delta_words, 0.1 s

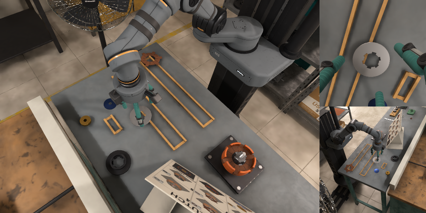R -54 684 400, 9 99 5, 20 4 -98, 100. Base. Camera 752, 3 85 52, 100 -3 0

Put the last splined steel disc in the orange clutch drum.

R left 4 down 13 away 3 tipaway 2 tipright 2 B500500500
